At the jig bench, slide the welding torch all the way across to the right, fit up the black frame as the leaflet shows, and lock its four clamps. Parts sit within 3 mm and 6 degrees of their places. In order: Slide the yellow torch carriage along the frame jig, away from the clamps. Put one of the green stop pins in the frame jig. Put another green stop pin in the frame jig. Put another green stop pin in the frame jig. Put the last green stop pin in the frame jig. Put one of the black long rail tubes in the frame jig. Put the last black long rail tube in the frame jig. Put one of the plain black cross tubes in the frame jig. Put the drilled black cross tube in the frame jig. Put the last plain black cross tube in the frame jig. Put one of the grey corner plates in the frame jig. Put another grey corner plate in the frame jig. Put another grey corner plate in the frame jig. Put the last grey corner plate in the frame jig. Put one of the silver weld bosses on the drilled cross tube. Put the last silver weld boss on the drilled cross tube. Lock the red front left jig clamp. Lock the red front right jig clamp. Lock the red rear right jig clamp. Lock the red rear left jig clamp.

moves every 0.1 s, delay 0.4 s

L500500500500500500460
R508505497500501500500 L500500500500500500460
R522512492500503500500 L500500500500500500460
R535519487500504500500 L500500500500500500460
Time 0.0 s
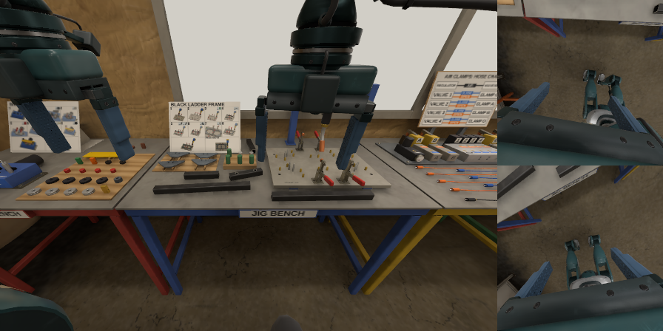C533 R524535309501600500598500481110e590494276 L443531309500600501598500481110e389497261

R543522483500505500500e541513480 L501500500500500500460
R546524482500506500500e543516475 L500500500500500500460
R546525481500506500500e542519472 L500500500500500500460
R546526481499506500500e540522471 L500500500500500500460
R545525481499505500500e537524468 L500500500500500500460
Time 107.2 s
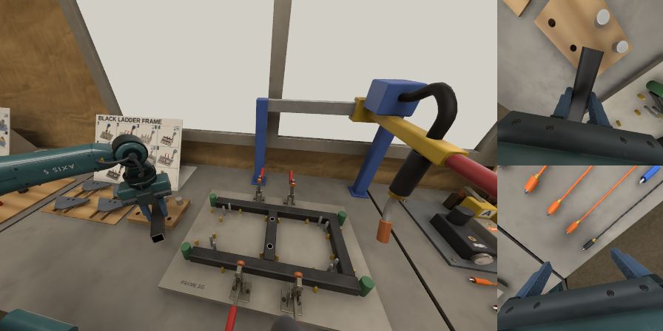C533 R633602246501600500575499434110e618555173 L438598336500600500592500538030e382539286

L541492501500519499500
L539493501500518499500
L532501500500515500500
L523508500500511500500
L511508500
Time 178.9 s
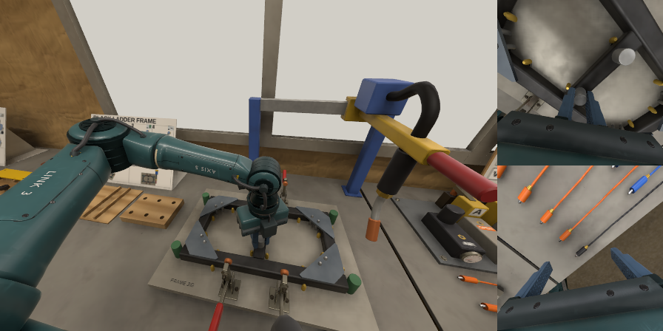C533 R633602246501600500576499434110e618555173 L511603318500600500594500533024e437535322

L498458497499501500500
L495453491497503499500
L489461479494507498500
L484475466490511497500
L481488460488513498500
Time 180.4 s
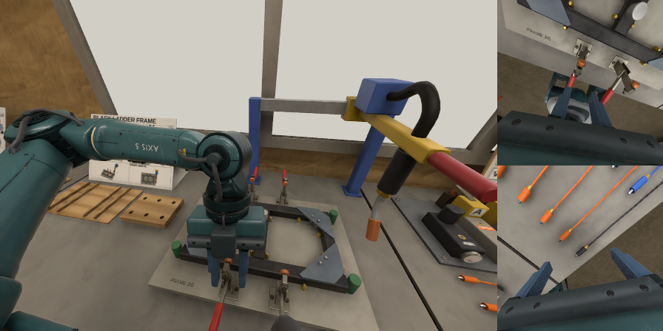C533 R633601246501600500576499434110e618555173 L494580283498594466600500494034e421531318

L499526491499500499466
L499515494
L500506498
L500501500
hold
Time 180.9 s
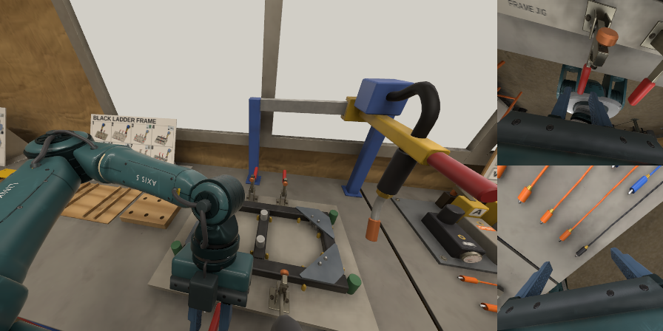C533 R633602246501600500575499434110e618555173 L488593271491589455598500481034e421540319

hold
L500488505503500500500
L502477510505500499500
L503470517507500499500
L504470522508500498500e498474496
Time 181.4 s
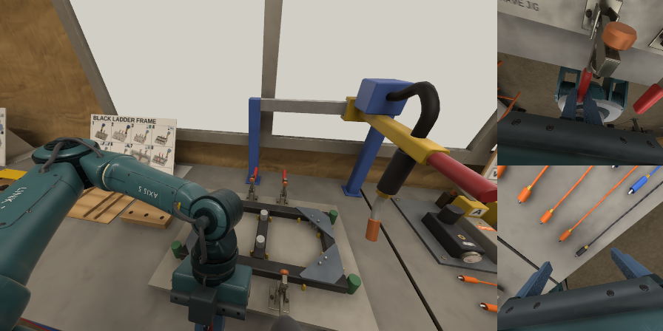C533 R633602246501600500575499434110e618555173 L488597270492589455598500481013e421543319

L505472528508500498500
L506475532509500499500
L507481536509500498500
L507486539510500498500
L508492541510500498500
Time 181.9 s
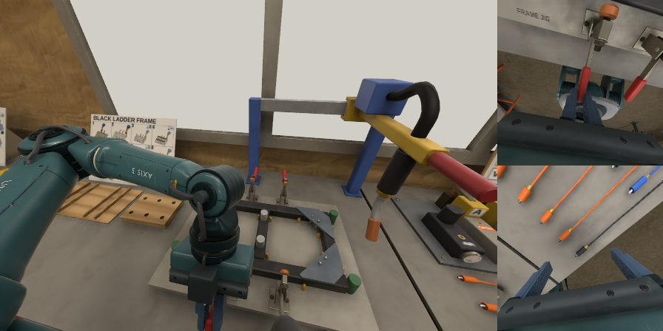C533 R633602246501600500575499434110e618555173 L489587275493592461598500481013e421536318

L507497539509500498500
L506501533507500498500e500496499
L505503525506500499500
L504504521
L503505518504500499500
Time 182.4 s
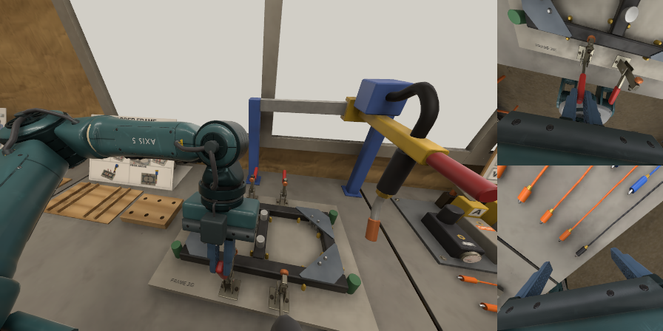C533 R633602246501600500576500434110e618555173 L491578289494595470598500481013e420530318

L502503512
hold
hold
hold
L501501504502500499517
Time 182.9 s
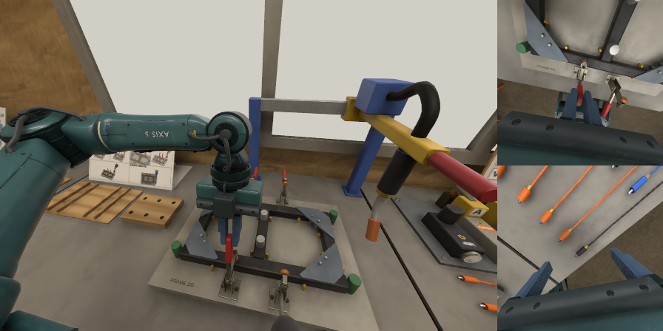C533 R633602246501600500575499434110e618555173 L494578303495597477598500481012e421530317

L501500505
hold
L500497500
L501484497
L504473493499500501500
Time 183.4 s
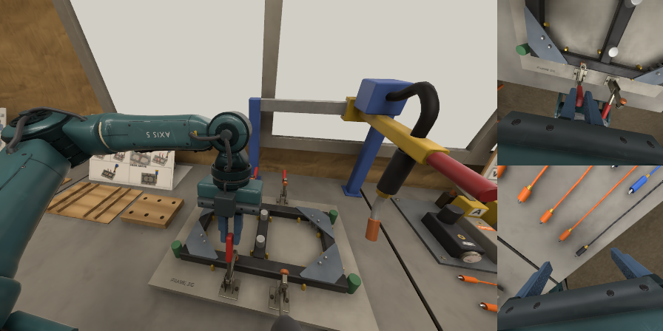C533 R633602246501600500575499434110e618555173 L494578304496598478598500481020e421530318

L513483479496500501500
L521503463492500502500
L525519455490500502500e532506510
L525526456490500502503
L525529456490500501500
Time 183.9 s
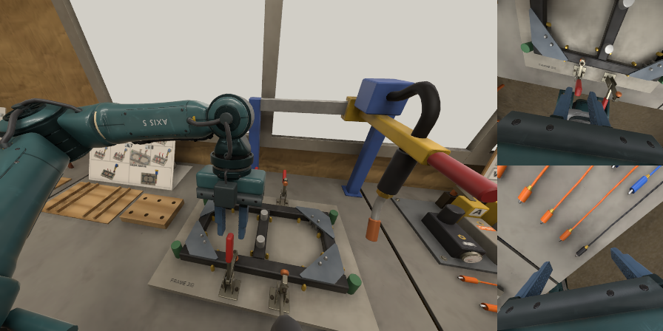C533 R633601246501600500575499434110e618555173 L495571302496597478598500481030e422527317

L525530456491500501500
L523529459491499501500
L520528462492499501500
L512527472495500501500e523515501
L504523481498500500467e513511500
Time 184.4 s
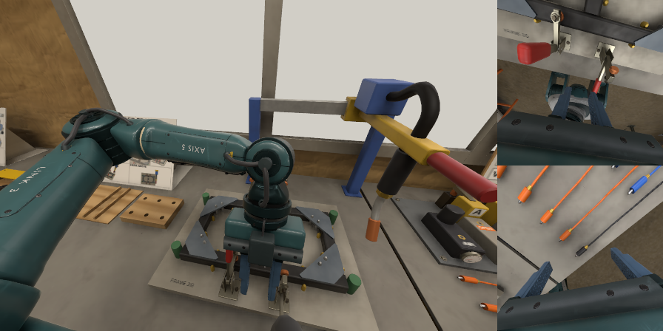C533 R633602246501600500576499434110e618555173 L508582280492592462598500481033e439531322

L500514491
L500506496
hold
hold
hold
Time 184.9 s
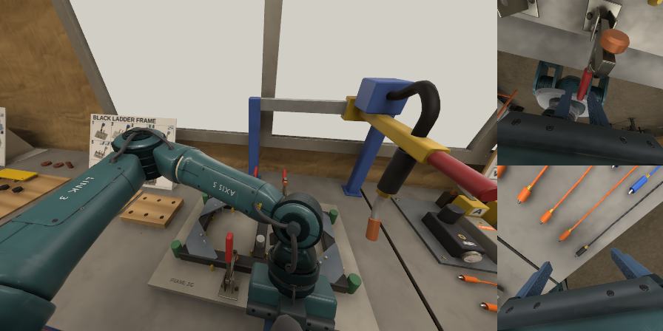C533 R633601246501600500576499434110e618555173 L515596265491588454598501481024e453540323

L500489505503500499500
L501477511506500499500
L503469518508500498500
L504469523510500498500
L505473528510500498500
L506476532511500498500
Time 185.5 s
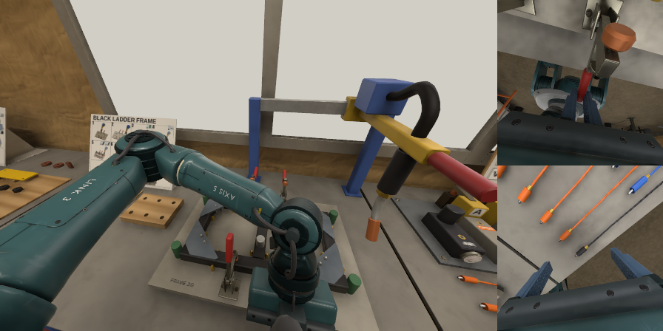C533 R633602246501600500575499434110e618555173 L515595265491589455598500481012e453541323

L506481536511500498500e494478496
L507486539512500498500
L507492541512500498500
L507497541511500498500
L506502535509500498500
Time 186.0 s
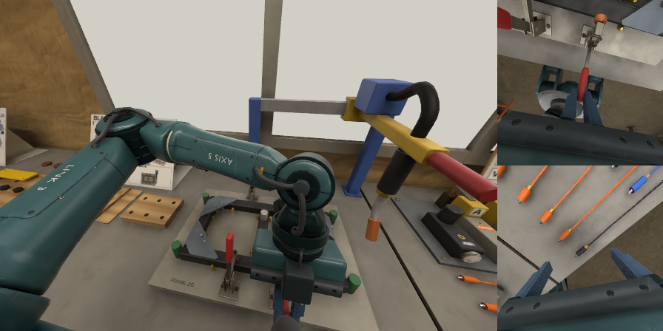C533 R633602246501600500575500434110e618555173 L517581275493594466598500481013e451530322

L505504527507500499500
L504505521506500499500
L503505518506500499500
L501503511
hold
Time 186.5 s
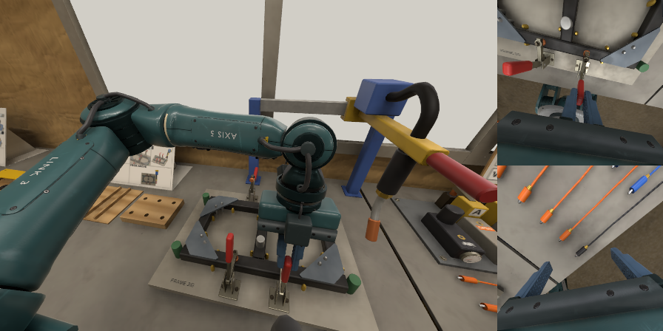C533 R633602246501600500575499434110e618555173 L520577292496598480598500481012e449525321

hold
hold
L500501505502500499517
hold
L500500502
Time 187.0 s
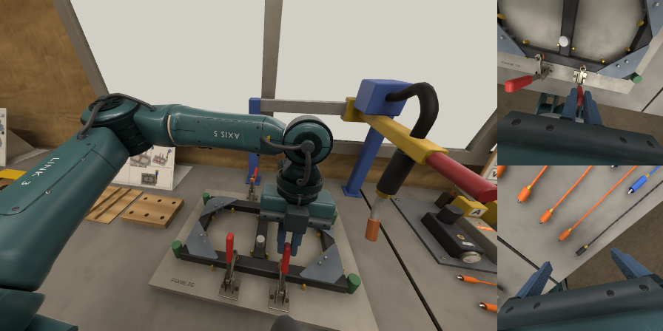C533 R633602246501600500575500434110e618555174 L522578298497599485598500481013e450526322

L501497501
L502488506501500500500
L503480514503500500500
L506487530506500499500e501490497
L509499546508500498500e502497499
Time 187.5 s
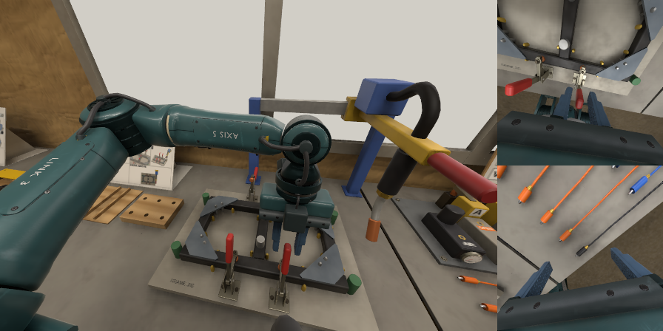C533 R633602246501600500575499434110e618555173 L522579299497599486598500481030e449526321

L510508554509500498500e504501500
L510509556510500498500
L511509556511500498500
L511508555511500498500
L511508556511500498500
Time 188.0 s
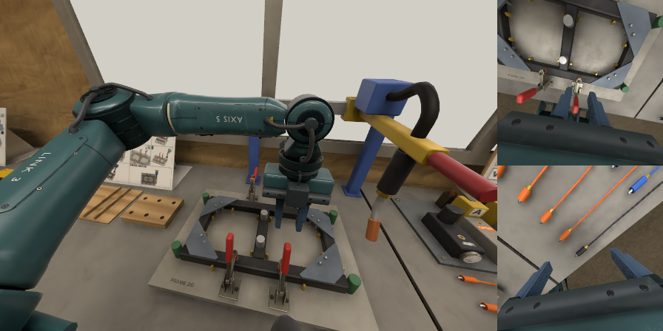C533 R633602246501600500575499434110e618555173 L524573311499600493598500481030e450522321

L511508556511500498500
L511509556511500498500
L511509556511500497500
L511508556511500497500
L511507556511500498503
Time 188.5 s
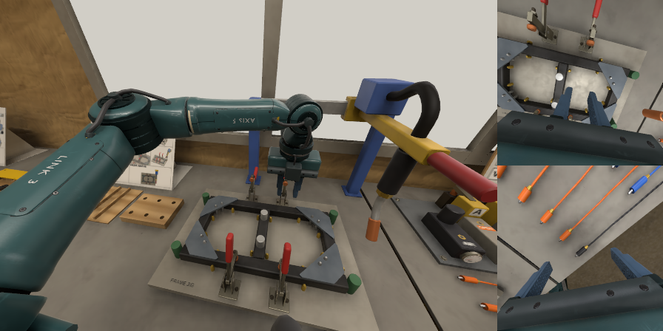C533 R633601246501600500576499434110e618555173 L529577340502599511598500481030e454525321

L512508556511500498500
L511510554511500498500
L508521541509500498500
L505532525
L504533515
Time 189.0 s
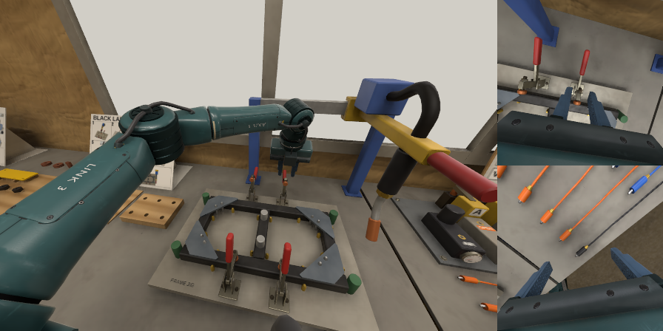C533 R633601246501600500576499434110e618555173 L535581368505596529598500482033e464530321

L503526510502500500467
L502515505
L501507502
hold
hold
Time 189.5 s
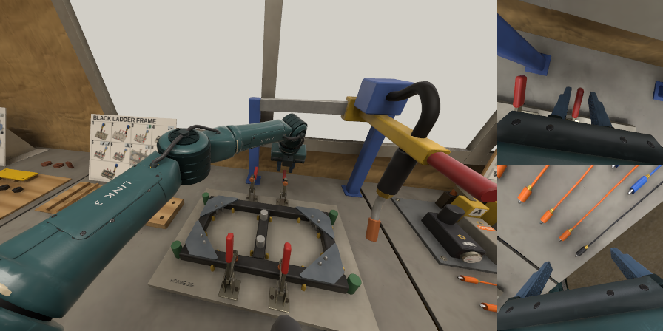C533 R633601246501600500576499434110e618555173 L538593387507592539598500482033e475540318

hold
L500489495497500500500
L499477490495500500500
L497468483493500501500
L496467477492500501500
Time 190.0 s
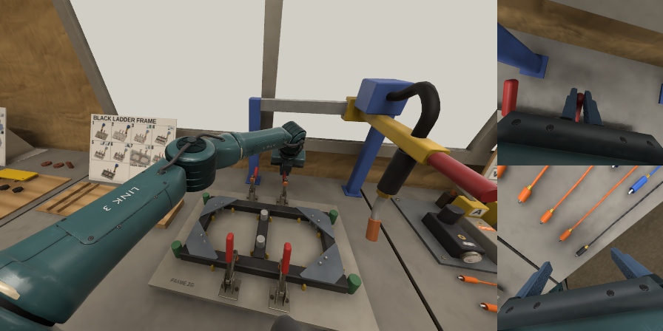C533 R633601246501600500575499434110e618555173 L539596388507591540598500482013e477542318

L495471472491500501500
L494475468491500502500
L494481465490500502500
L493486462490500502500
L493492460490500502500
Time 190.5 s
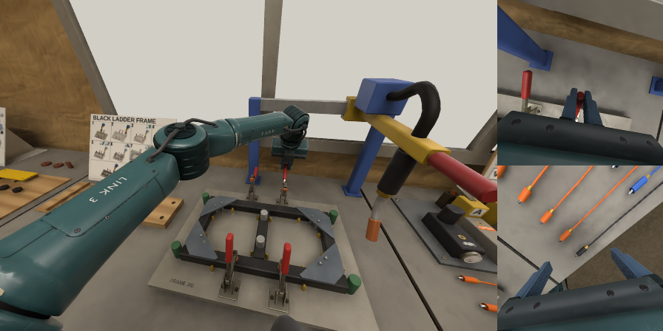C533 R633602246501600500575499434110e618555173 L537585382506594533598500482012e474536318

L493497460490500502500
L494501467491500501500
L495504474493500501500
L496505479
L497505482496500501500
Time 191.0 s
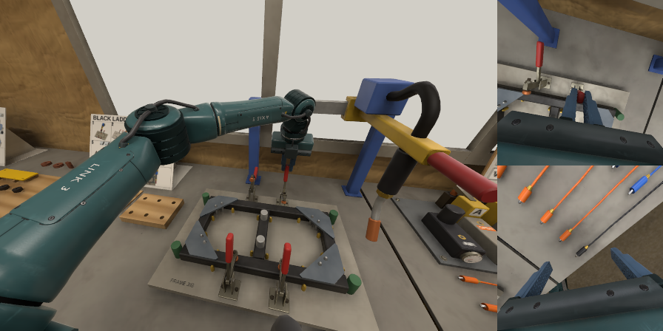C533 R633602246501600500576499434110e618555173 L534577365504597522598500481013e465529320

L498504489
L499502496497500500500
hold
hold
L499502496498500500517
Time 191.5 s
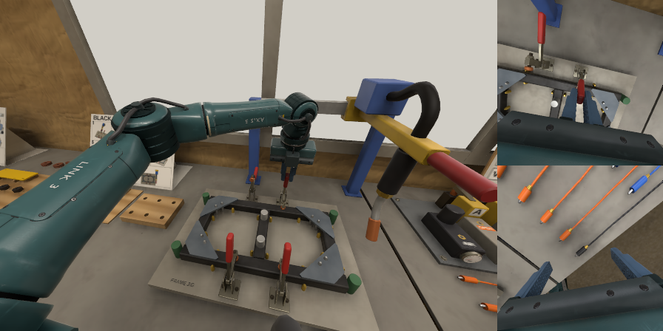C533 R633602246501600500575499434110e618555173 L532578355503599516598500482013e460528321

L500501496
hold
L500497501
L498484503
L496473507501500500500
L488483521504500499500
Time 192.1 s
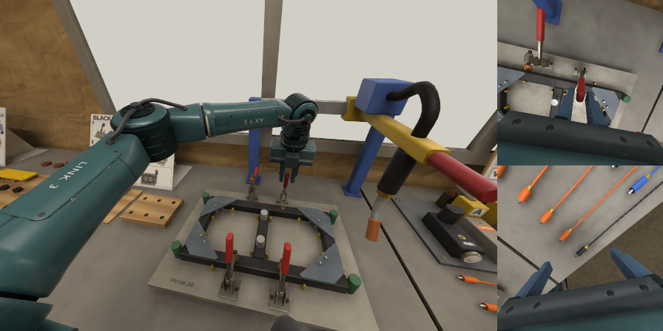C533 R633601246501600500575499434110e618555173 L532578354503599515598500481026e460528321

L479503537508500499500e485499502
L474520545509500498500
L474527546510500498500
L475530544509500498500
L475530543510500498500
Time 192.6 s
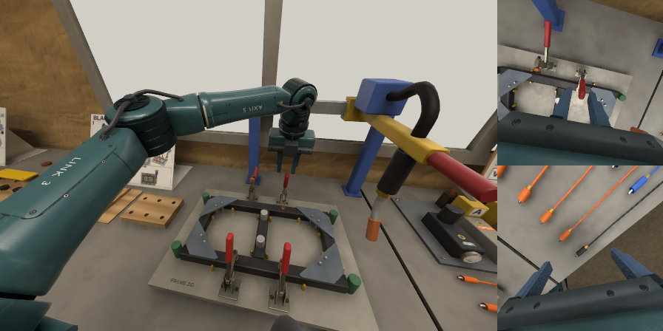C533 R633602246501600500575500434110e618555173 L530571358503599517598500481030e459525321

L476529541509500498500
L480529537508500499500
L487527529505500499500
L496523517503500499470
L501514508
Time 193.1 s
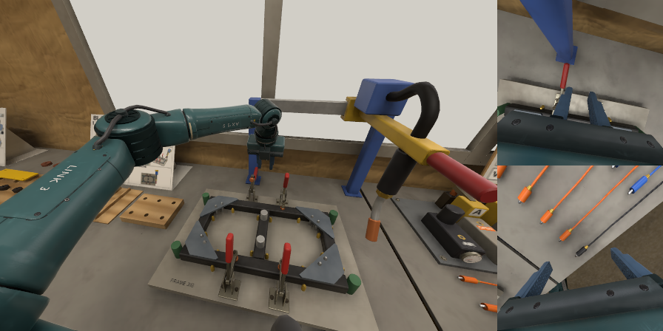C533 R633602246501600500576499434110e618555173 L517584381506594532598500481030e449532323

L501506503
hold
hold
hold
L500489495497500500500
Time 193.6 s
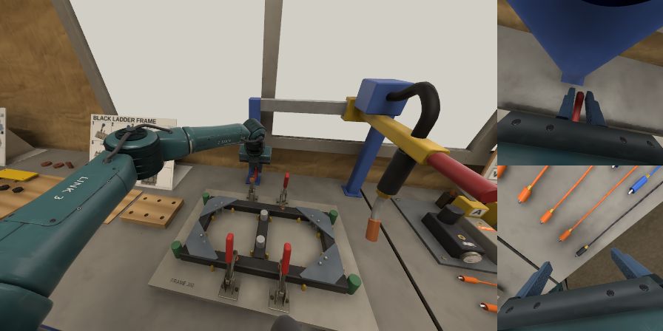C533 R633602246501600500575499434110e618555173 L511596393508591540598500481020e449540323

L499477490495500501500
L497468483493500501500
L496467477492500501500
L495471472492500502500
L495475468491500502500
L494480464490500501500
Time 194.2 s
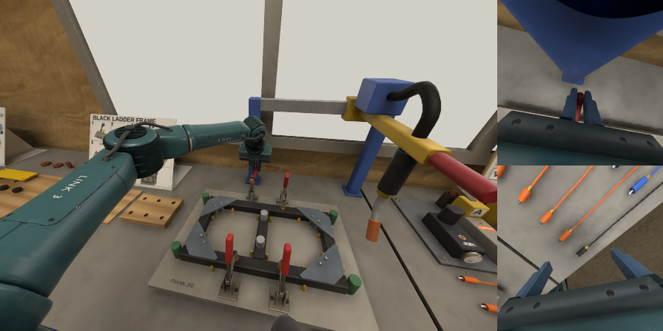C533 R633602246501600500576499434110e618554173 L511593392507592538598501482013e449538323

L493485462490500502500
L493491460490500501500
L493496461490500501500
L494501467492500501500
L495504474493500501500
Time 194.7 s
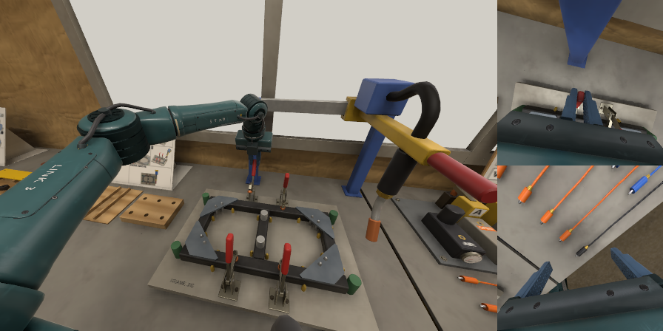C533 R633602246501600500576499434110e618555173 L508580379505596528598500481013e443530322

L496505478494500501500
L497505482495500501500
L498504489
L499502495
hold
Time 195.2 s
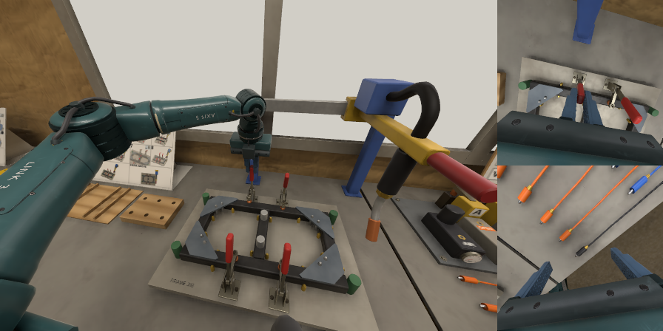C533 R633602246501600500576499434110e618555173 L505577364503598518598500481013e436528321

hold
L500501496498500500517
L500500496
hold
L499497500499500500500
L499486501
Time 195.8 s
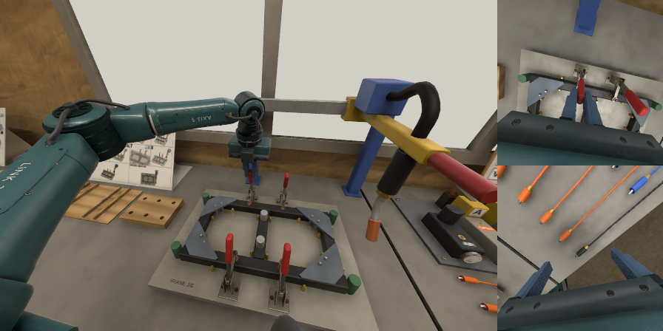C533 R633602246501600500575499434110e618554173 L505578360503599516598500481013e434528320

L497472500500500500510
L484467495e487483493
L468473491500500500515e471485489
L456485488
L451496486500500500518
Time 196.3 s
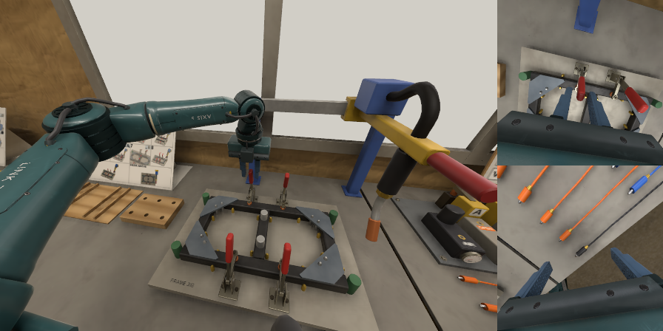C533 R633602246501600500575499434110e618555173 L504578359503599514598500481030e434528320

L449501486501500500500
L448501486501500500517
L448502486
L449502486500500500517
L449502486
